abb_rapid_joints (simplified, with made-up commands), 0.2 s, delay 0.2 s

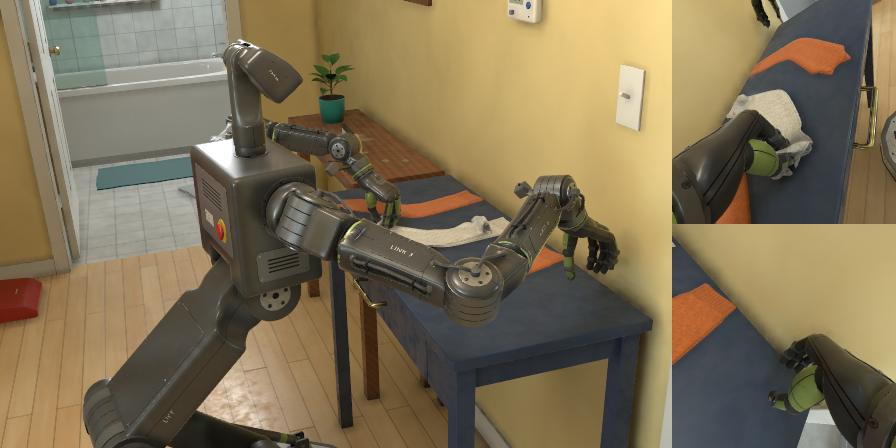R joints 62 57 -48 91 62 -72 21, 575 -345 207, 2 0 -100, 99 10 2, 45, tips 15 17 124, 21 76 126, 4 77 125, -13 78 122, -28 80 109. L joints 83 68 -91 122 86 -47 -3, 413 179 157, 2 -3 -100, -55 83 -3, 0, tips 14 -36 125, 21 -51 126, 4 -50 125, -12 -47 122, -27 -49 109. Torso joints 292. Base. Camera -451 -1384 896, 39 84 -38, 89 -44 -5
T_ROB_R: MoveAbsJ [62.4,57.4,-48.3,91.5,62.3,-71.7,20.5], v10, fine, tool0;
T_ROB_R: g_MoveTo 44.6;
T_ROB_R: Set_thumb [15.2,17.0,124.3];
T_ROB_R: Set_index [20.7,76.4,125.7];
T_ROB_R: Set_middle [4.2,76.6,125.4];
T_ROB_R: Set_ring [-12.8,77.9,121.7];
T_ROB_R: Set_little [-27.7,79.8,109.1];
T_ROB_L: MoveAbsJ [83.3,67.9,-90.5,121.8,86.3,-46.6,-2.9], v10, fine, tool0;
T_ROB_L: g_MoveTo 0.0;
T_ROB_L: Set_thumb [14.2,-35.7,125.4];
T_ROB_L: Set_index [21.4,-51.2,125.9];
T_ROB_L: Set_middle [4.2,-50.3,125.4];
T_ROB_L: Set_ring [-12.5,-46.7,121.5];
T_ROB_L: Set_little [-27.2,-48.9,109.4];
Set_torso [291.5];
Set_base [0.0,0.0,0.0];

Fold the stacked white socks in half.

T_ROB_R: g_MoveTo 44.2;
T_ROB_R: Set_thumb [15.2,17.2,124.3];
T_ROB_R: Set_index [20.7,77.1,125.7];
T_ROB_R: Set_middle [4.2,76.5,125.5];
T_ROB_R: Set_ring [-12.8,77.7,121.7];
T_ROB_R: Set_little [-27.6,79.7,109.1];
T_ROB_L: MoveAbsJ [85.4,67.4,-89.1,122.7,85.3,-49.5,3.2], v50, fine, tool0;
T_ROB_L: Set_thumb [22.0,-84.3,96.0];
T_ROB_L: Set_index [18.1,-23.0,110.9];
T_ROB_L: Set_middle [5.2,-36.3,117.6];
T_ROB_L: Set_little [-27.0,-49.5,109.3];
Set_base [0.1,0.1,0.0];
